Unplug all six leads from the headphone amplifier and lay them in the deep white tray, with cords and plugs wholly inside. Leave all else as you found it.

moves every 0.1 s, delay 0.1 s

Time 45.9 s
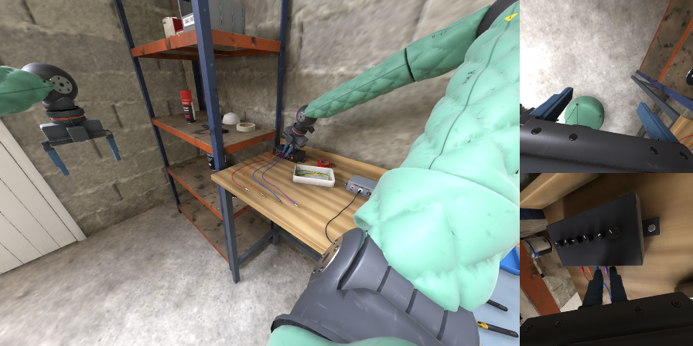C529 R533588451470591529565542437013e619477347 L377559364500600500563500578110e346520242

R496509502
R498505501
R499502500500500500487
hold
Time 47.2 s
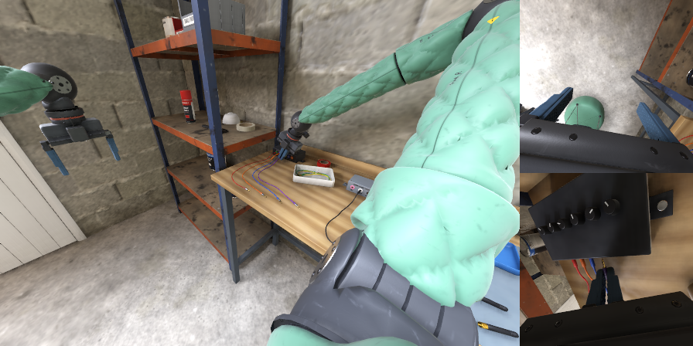C529 R526592446469591529565542437005e613473347 L377559364500600500563500578110e346520242

R491474472500499500500
R495464469500498499500
R498454465499496499500
R500449463498494499500e518495470
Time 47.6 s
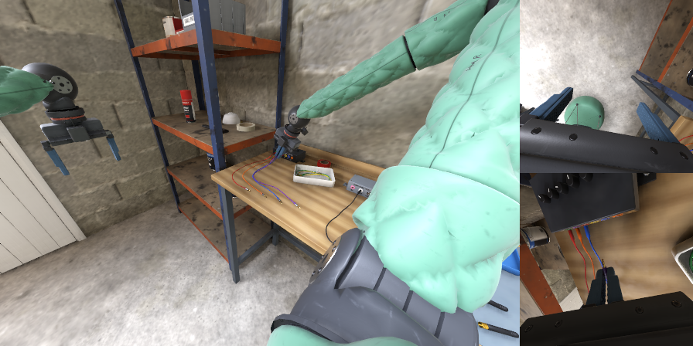C529 R522580434470591529566542438005e616466335 L377560364500600500563500578110e346520242

R503444461497491498500e521498467
R504440459497489496500e521501467
R505439458497489496500e521504469
R507437457497488496500e519504469
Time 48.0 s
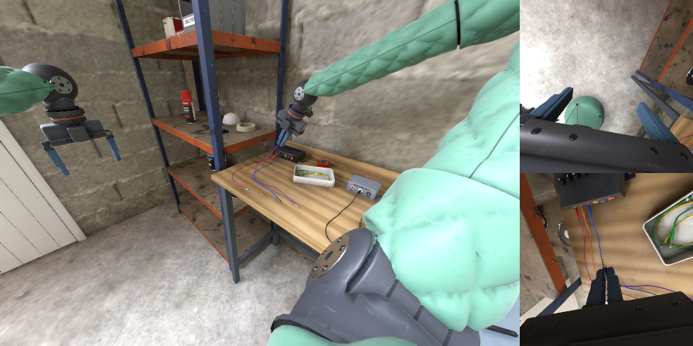C529 R523557418470593522575537446005e626465318 L377559364500600500563500578110e346520243

R508438457497488496500e526517480
R508439458497488496500e537540499
R509441461497488496500e541558519
R510442464497488496500e533564535
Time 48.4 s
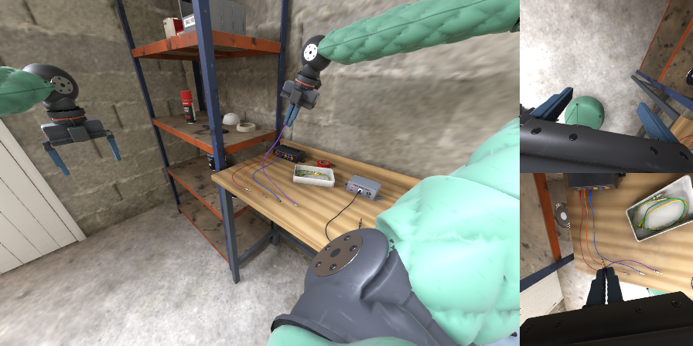C529 R527533401472595515585531458005e641479312 L377560364500600500563500578110e346520243

R510443466497488495500e519548534
R510445469498488495500e503518519
R510446472498488495500
R512448476498488495500
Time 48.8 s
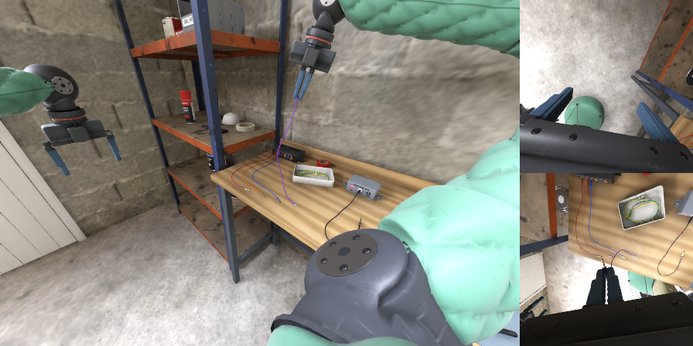C529 R531510388476597508593525473005e646490317 L377560364500600500563500578110e345520242

R514454484498488495500
R516459491499488495500
R518466501499488495500
R519470508499488495500e489487506
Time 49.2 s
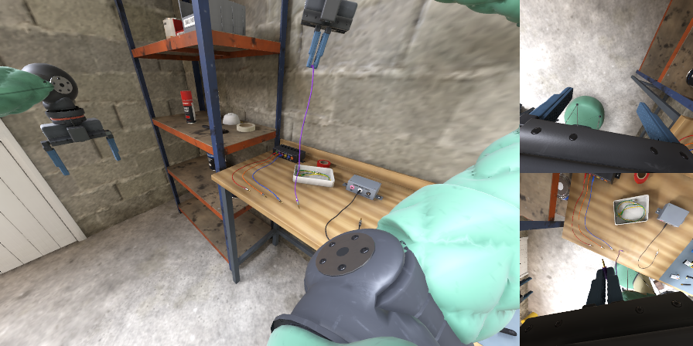C529 R537492383483598503598518489005e644487319 L377559364500600500563500578110e346520243

R521476516499488495500e488487507
R522481522500488495500e489493514
R525487530501488495500e490500522
R526492535501488495500e488490512 L501498499
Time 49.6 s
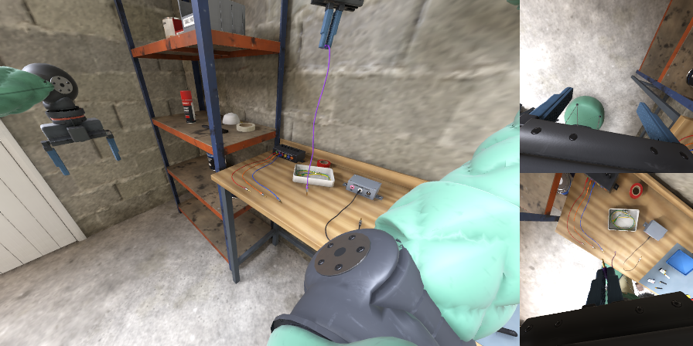C529 R546482391489599499599511506006e641484322 L377559364500600500563500578110e346520243

R525496537501488495500e486486508
R524496537502489495500e483480504
R524498536502490495500e485486508
R522498532502492496500e488494515
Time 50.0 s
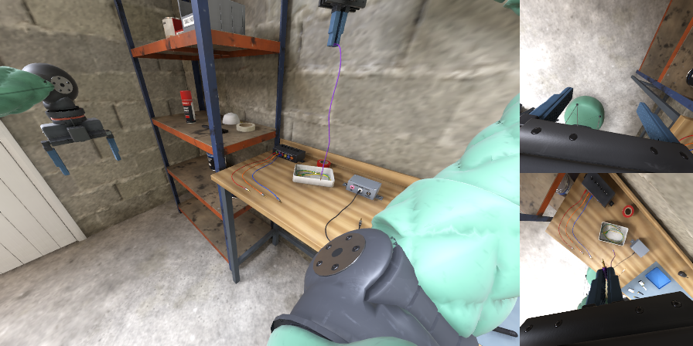C529 R556481407496600498597505523006e636478322 L377559364500600500563500578110e345520242

R520501530502494497500e488494514
R517500526501496498500e486487506
R514498519e487488505
R511498515501499499500e491496509
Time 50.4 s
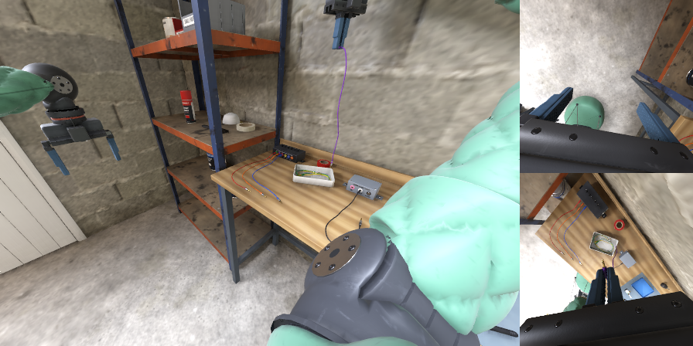C529 R564482419499600499595501531006e632475324 L377559364500600500563500578110e346520242

R508499509
R505499506
hold
R501498499
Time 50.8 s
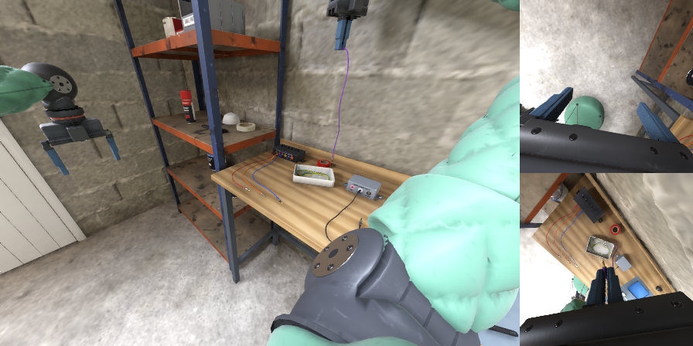C529 R567482424500600500595500531006e631475325 L377559364500600500563500578110e346520242

hold
hold
hold
hold
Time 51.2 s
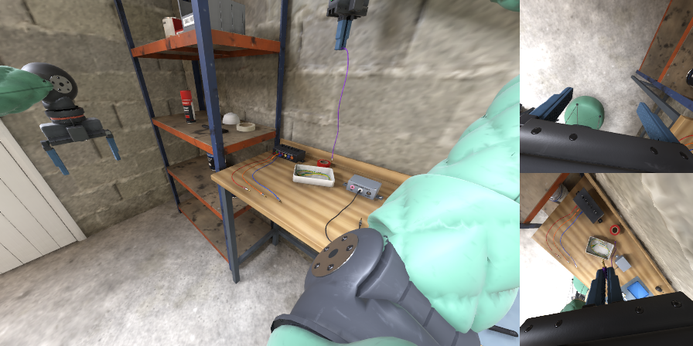C529 R567481424500600500595500531006e631475325 L377559364500600500563500578110e346520242

hold
hold
hold
hold
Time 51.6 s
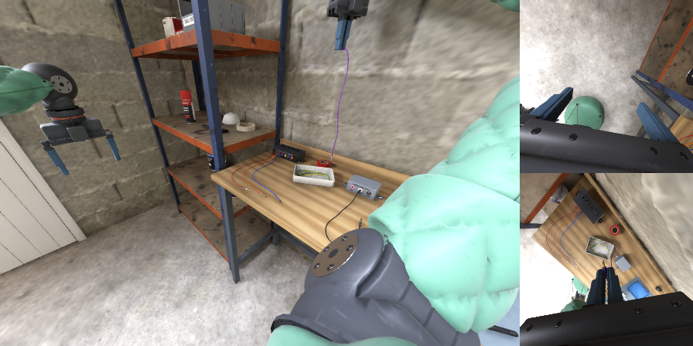C529 R567482424500600500595500531006e631475325 L377559364500600500563500578110e346520242

hold
hold
hold
hold
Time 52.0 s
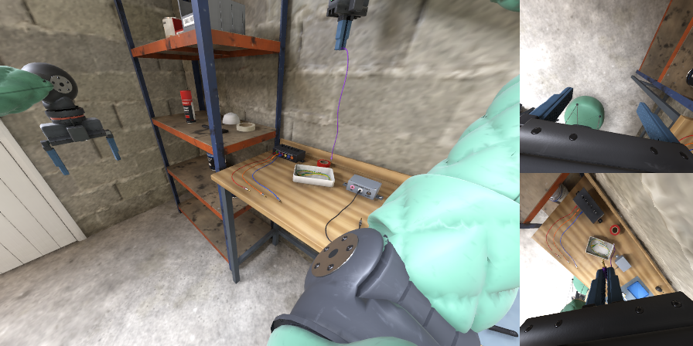C529 R567482424500600500595500531006e631475325 L377559364500600500563500578110e346520242

hold
hold
hold
hold
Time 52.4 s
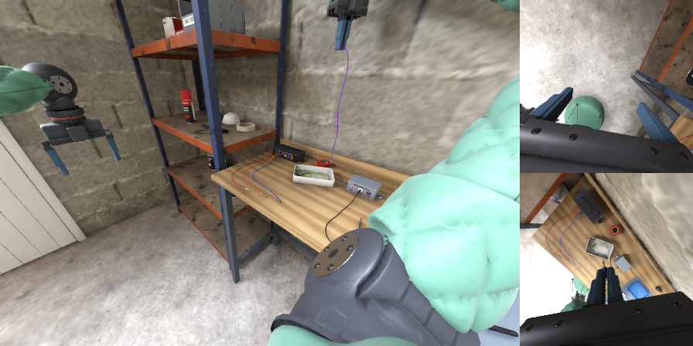C529 R567482424500600500595500531006e631475325 L377559364500600500563500578110e346520242

hold
hold
hold
hold
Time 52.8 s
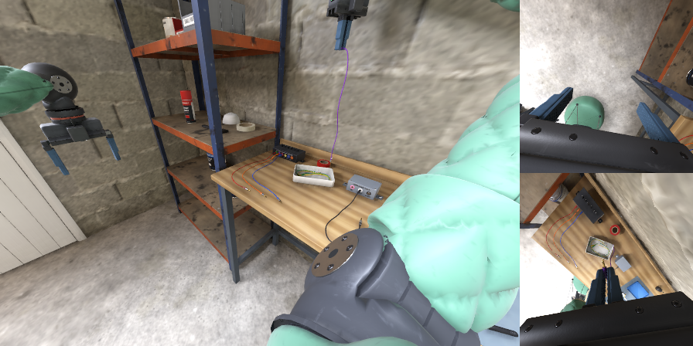C529 R567482424500600500595500531006e631475325 L377559364500600500563500578110e346520242

hold
hold
hold
hold
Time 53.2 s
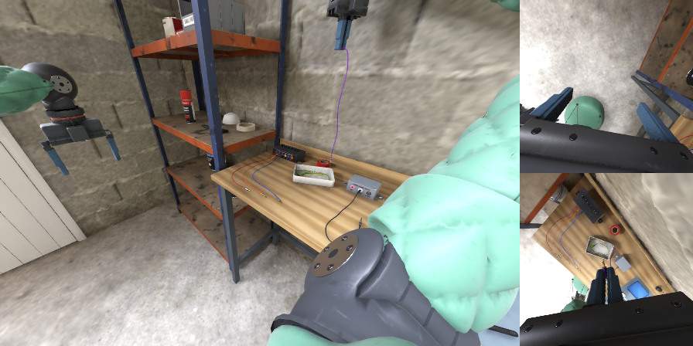C529 R567482424500600500595500531006e631475325 L377559364500600500563500578110e346520242

hold
hold
hold
hold
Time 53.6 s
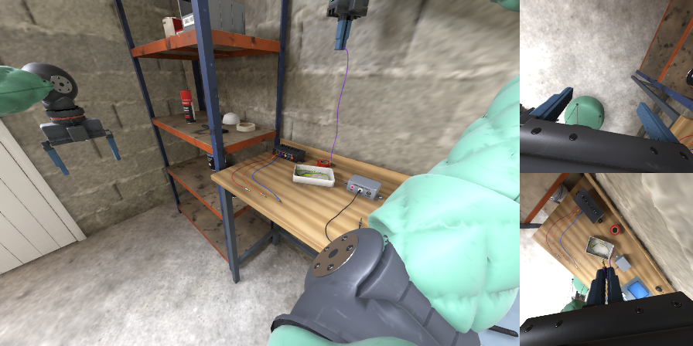C529 R567482424500600500595500531006e631475325 L377559364500600500563500578110e346520242

hold
hold
hold
hold
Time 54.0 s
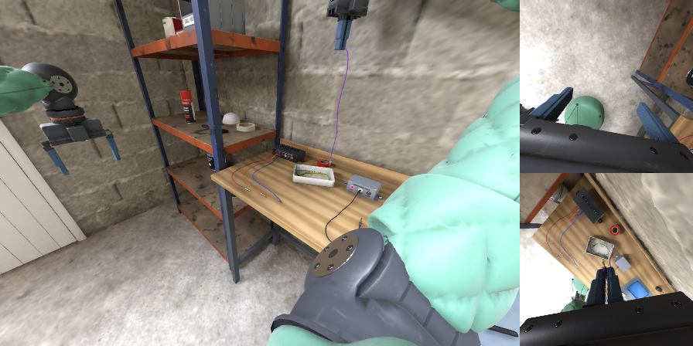C529 R567482424500600500595500531006e631475325 L377559364500600500563500578110e346520242

hold
hold
hold
hold
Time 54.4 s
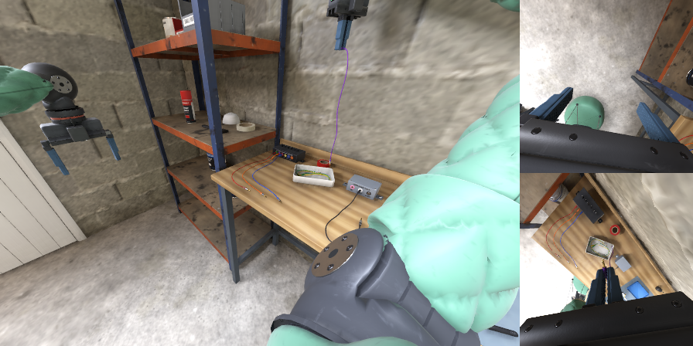C529 R567482424500600500595500531006e631475325 L377559364500600500563500578110e346520242

hold
hold
hold
hold
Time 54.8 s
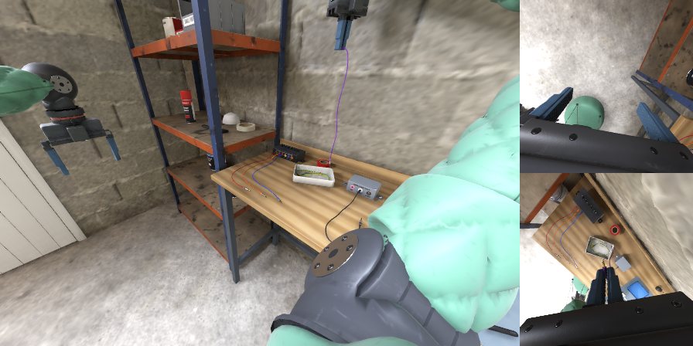C529 R567482424500600500595500531006e631475325 L377559364500600500563500578110e346520242

hold
hold
hold
hold
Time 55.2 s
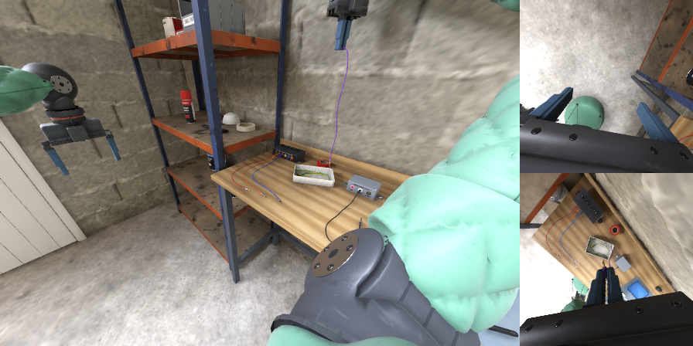C529 R567482424500600500595500531006e631475325 L377559364500600500563500578110e346520242

hold
hold
hold
hold
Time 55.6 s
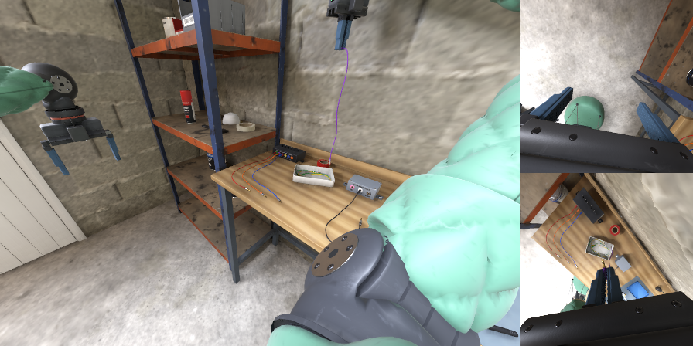C529 R567482424500600500595500531006e631475325 L377559364500600500563500578110e346520242

hold
R504500501498492499500
R507503505496484498500e492498513
R508506511495477497500e487494514
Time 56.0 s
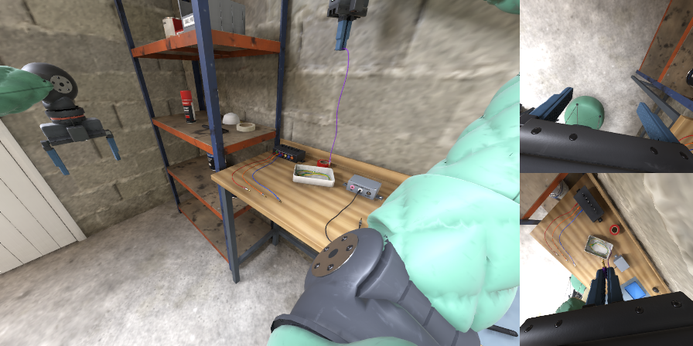C529 R569483425501600497591500542006e631475327 L377559364500600500563500578110e346520242

R506507513496475497500e484491513
R497509515499480499500e483491513
R486508515502489502500e486495514
R469509515507502506500e490500516
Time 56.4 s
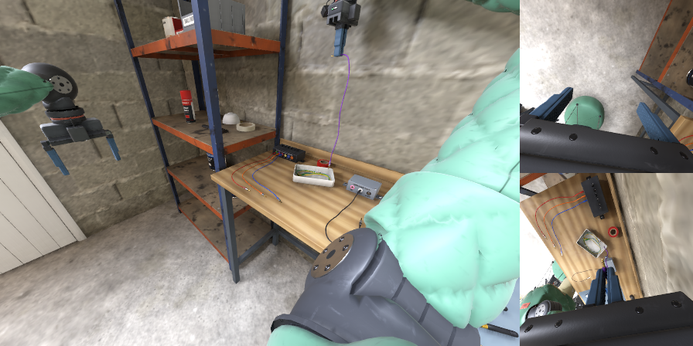C529 R567486432504600495576500565006e626472330 L377559364500600500563500578110e346520242

R454511516512513510500e495505516
R443513517516522512500e498507515
R439514517518526513500e497503510
R445516515518522513500e495500507
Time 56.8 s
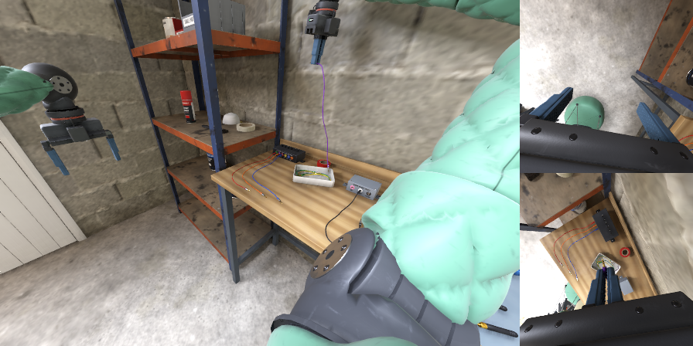C529 R546493440491598516590501543006e625473333 L377560364500600500563500578110e345520242

R457518512515514511500
R480521509508500508500
R499524506501486506500
R517527501494472503500e520549529
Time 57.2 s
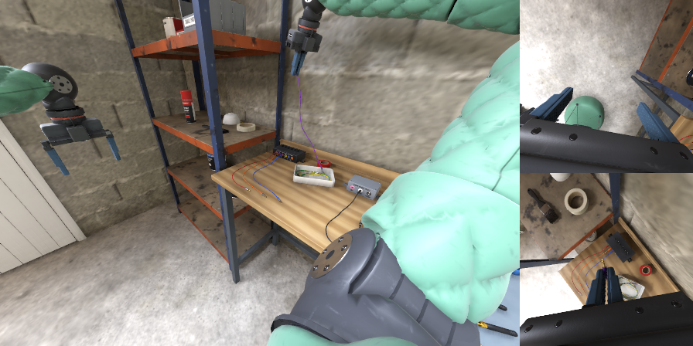C529 R536502445480594528591507541006e629480337 L377559364500600500563500578110e346520243

R527529494491463499500e517551530
R529528485490458496500e511540523
R527527477490456494500e507529517
R525527469492455493500e507527513
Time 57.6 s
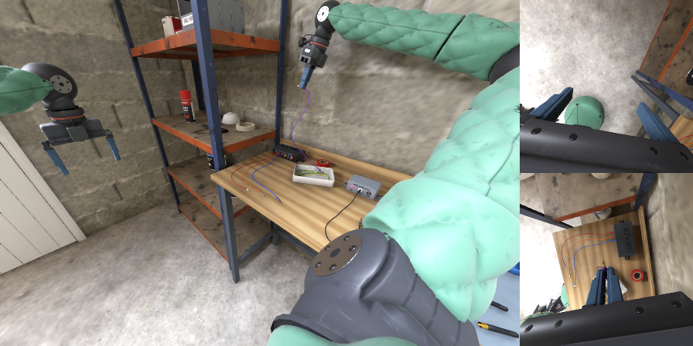C529 R546515440474597501553513584006e636498343 L377559364500600500563500578110e345520241

R521529464494457494500e508522506
R522533460495456494500e508506493
R521532462496459494500e503485483
R514520474498473496500e499484488
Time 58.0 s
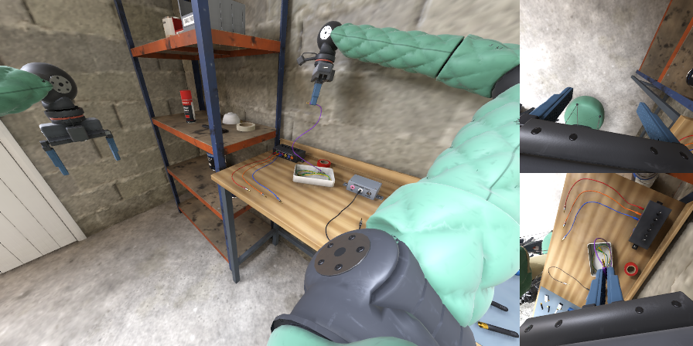C529 R555529425488598482496517598006e641500338 L377559364500600500563500577110e345520242

R505506489e496493500
hold
R500499500500500500500
hold
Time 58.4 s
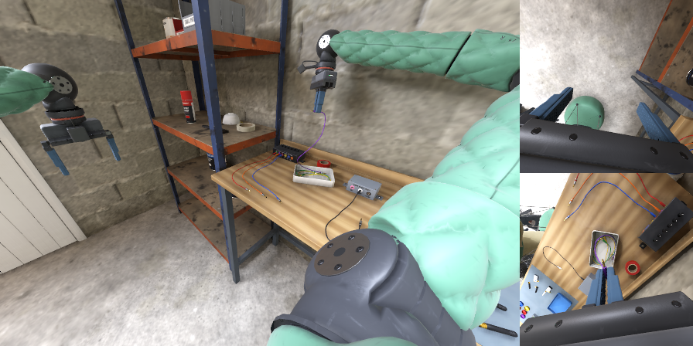C529 R557531423491598481488518598006e641498337 L377560364500600500563500577110e346520242

R501497497
R501497497500500500500
hold
hold
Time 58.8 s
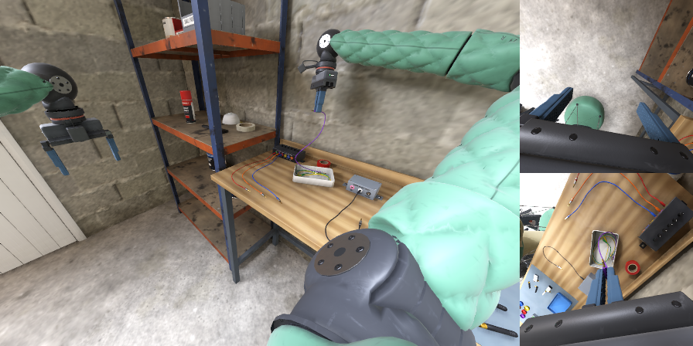C529 R557531423491598480488518598006e641498337 L377559364500600500563500578110e345520242

hold
hold
R510511491500488498500e498495498
R521525483500476496500e502493489
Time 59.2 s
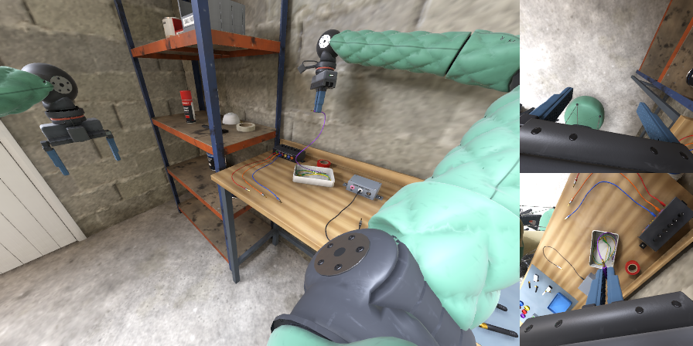C529 R558533422493598480482519597006e641497335 L377559364500600500563500578110e345520242

R530538475501465496500e512506485
R531544471501461498500e520520484
R523547468499465504500 L501499499
R509540468497476510500
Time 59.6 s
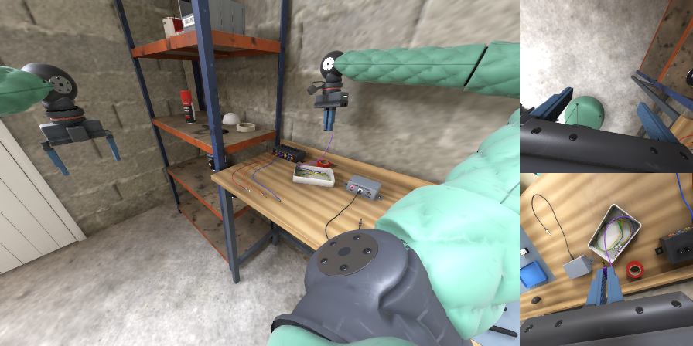C529 R569551411504598480437518576006e649503326 L377559364500600500563500578110e345520242

R491533469494489516500
R478526471491501518500
R471521478494511515500e508521500
R470518486498518507500e504514503
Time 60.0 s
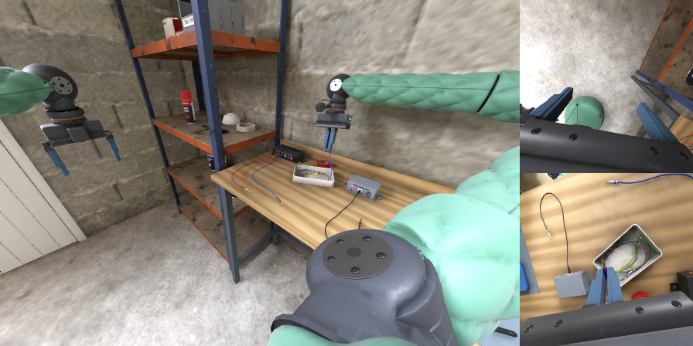C529 R562564400483594472432510572006e656513321 L377560364500600500563500578110e345521242

R475517496504523492500 L500498498
R482517504508524478500e480476525
R488517509509520472500e477487540
R493517512507515471500e474496549
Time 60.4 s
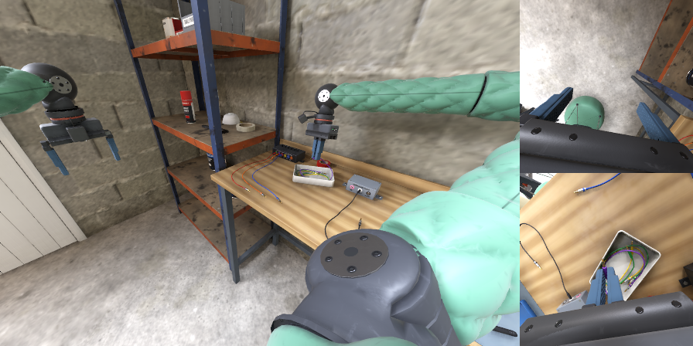C529 R554572401499599484460515591006e651508328 L377560364500600500563500578110e345521243

R497521512505510476500
R498526510503503483500
R498528506502495493500
R498529503501488502500
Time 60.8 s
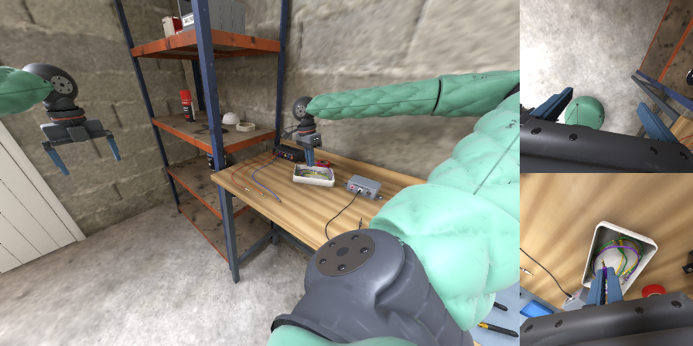C529 R553583406524596488470519593006e643507341 L377559364500600500563500578110e346520242

R499524501500487507500 L501498498
R499519500500488508500
R499512499500492506500
hold
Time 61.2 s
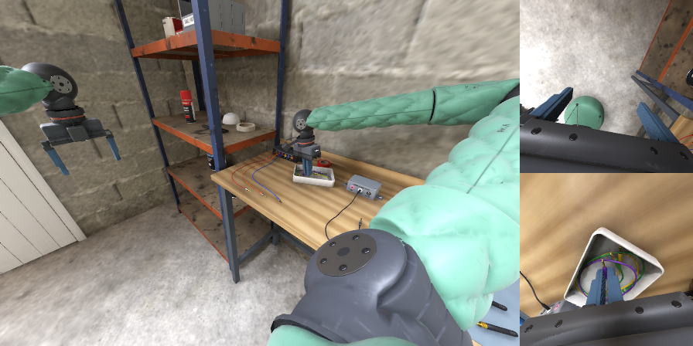C529 R552592406516598491453516587006e645510340 L377559364500600500563500578110e345520242

R500499499 L499499499
R500498499500500500500
L500498498
hold
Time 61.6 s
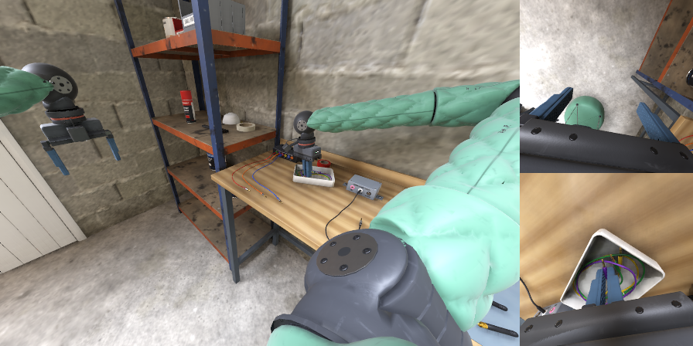C529 R552592406516598491453515587006e645510340 L377559364500600500563500577110e346520242

hold
hold
hold
hold
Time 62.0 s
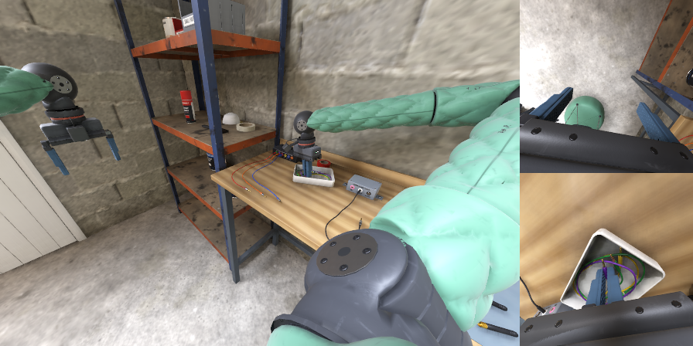C529 R552592406516598491453515587006e645510340 L377559364500600500563500577110e346520242

hold
hold
hold
hold
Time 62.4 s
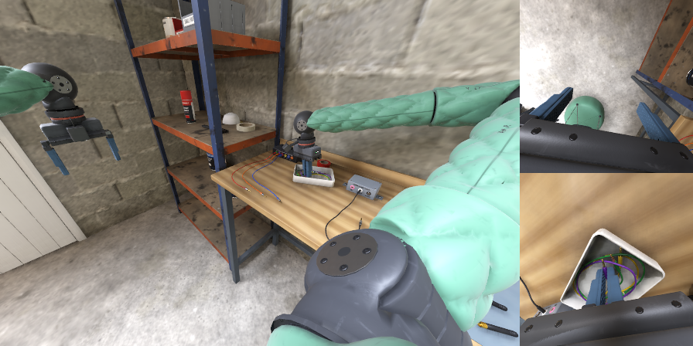C529 R552592406516598491453515587006e645510340 L377559364500600500563500578110e346520242

hold
hold
hold
hold
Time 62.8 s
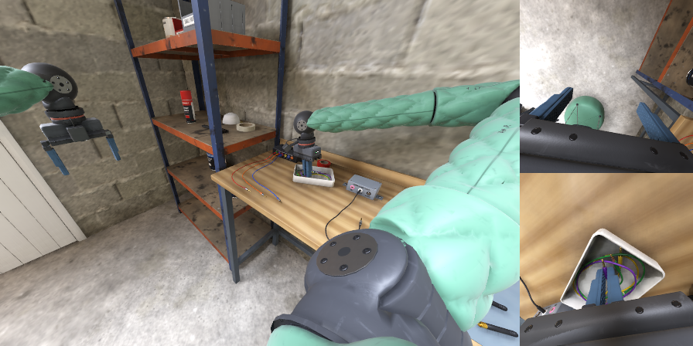C529 R552592406516598491453515587006e645510340 L377559364500600500563500578110e346520242

hold
hold
hold
hold
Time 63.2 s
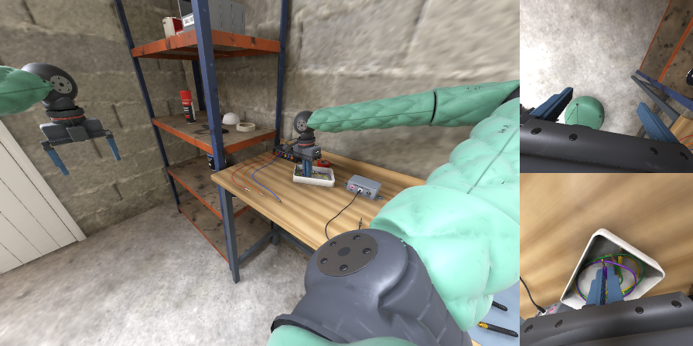C529 R552592406516598491453515587006e645510340 L377559364500600500563500578110e346520242

hold
hold
hold
hold
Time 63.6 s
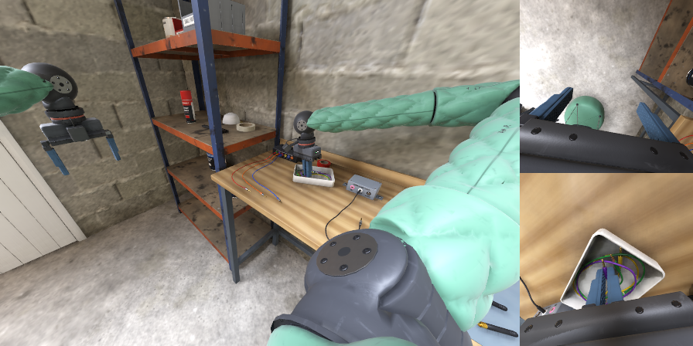C529 R552592406516598491453515587006e645510340 L377559364500600500563500578110e346520242

R500499499500500500511
hold
hold
hold
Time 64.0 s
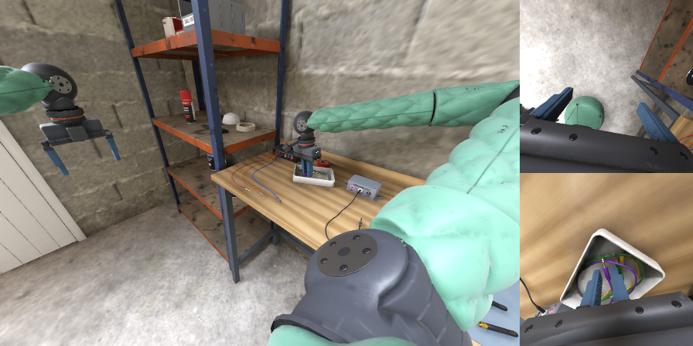C529 R552593406516598491453516587016e645510340 L377559364500600500563500578110e346520242

hold
R500492498500504500500
R500483498499511500500
R499473502498524500500
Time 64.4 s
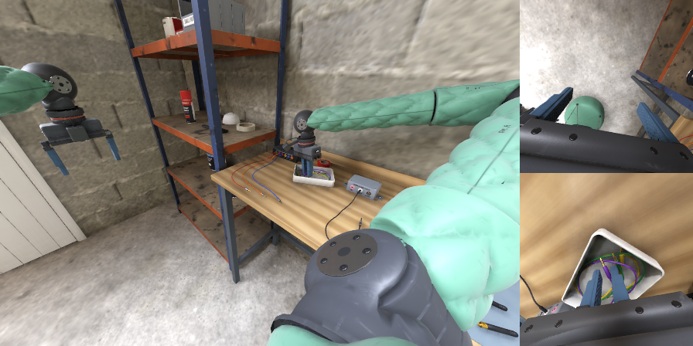C529 R552590406515598489459516590017e645509340 L377559364500600500563500578110e345520242

R497467507496535500496
R492469515495545501500
R488476524495551502500 L501499499
R485486530495553503500
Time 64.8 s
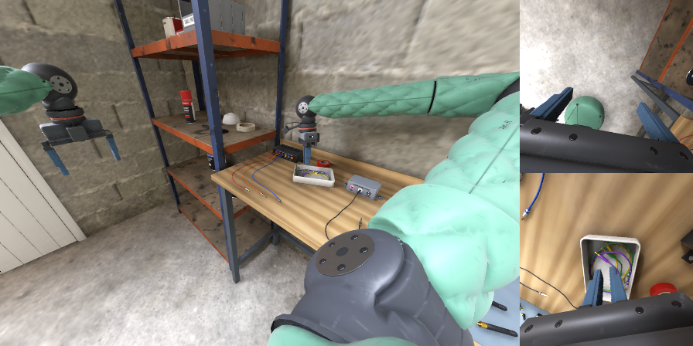C529 R549578413503597477518522596013e642507343 L377559364500600500563500578110e346520242

R484492533496555504500
R483495534497556505500
R483496534498555505500
R483498534499554506500
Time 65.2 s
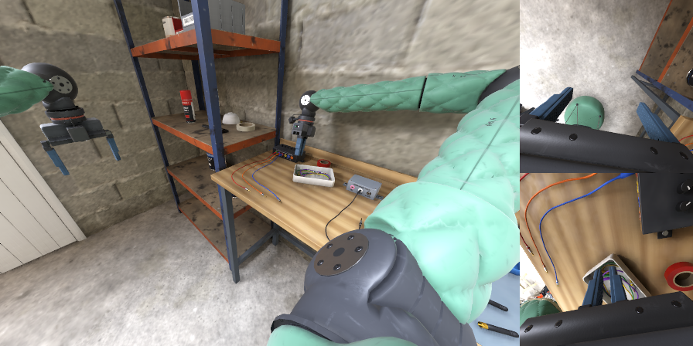C529 R542576427479595479579530554013e639506346 L377559364500600500563500578110e345520242

R483499535500555506500
R483501535502555506500e488483504
R484504535503555505500e482475505
R486508532504550505500e477472507
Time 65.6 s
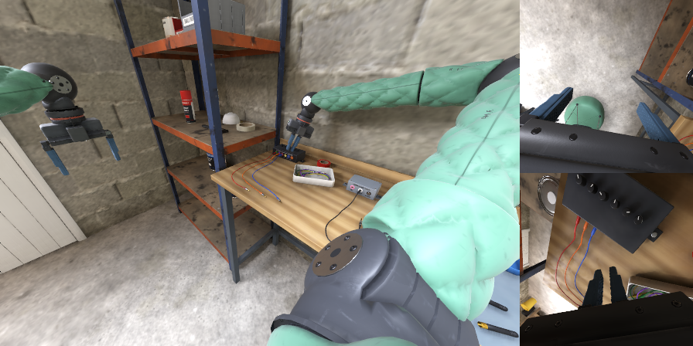C529 R534578443464593504592536482013e635498346 L377559364500600500563500578110e345520242

R488513528504544504500e471470511
R490516521504535503500e468470514
R493517514504526502500e470475514
R497512508503516501500e477485512
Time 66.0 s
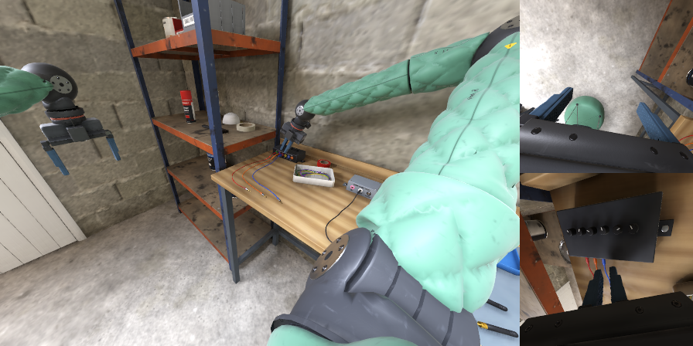C529 R530585453468591526569541440013e624485348 L377560364500600500563500578110e346520242

R499506502e487496510
hold
hold
hold
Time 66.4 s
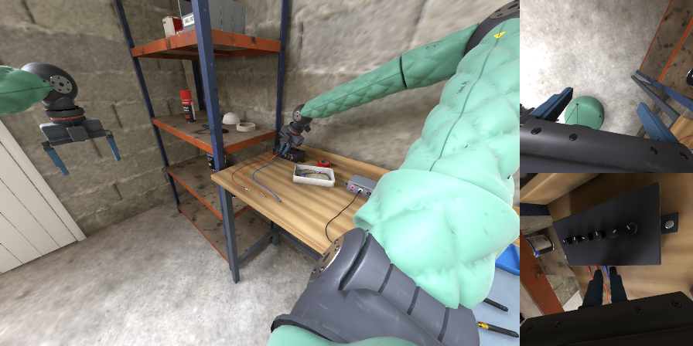C529 R530586454469591529565542437013e621482349 L377559364500600500563500578110e346520242

R498504500
R496510502501501500500
R496512502
R496509502
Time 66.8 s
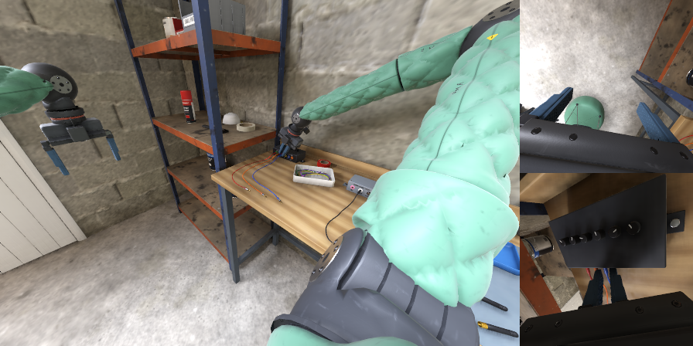C529 R529590455470591530565542437013e620483351 L377560364500600500563500578110e346520242

R498504501 L500498498
R499501500500500500487
L500498498
hold
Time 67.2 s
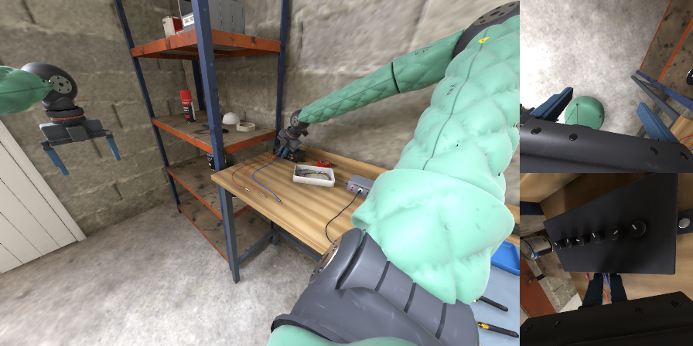C529 R528592456470591530565543437006e619484353 L377559364500600500563500578110e346520242

R500499498
hold
R497499495
R493499491
R486499484
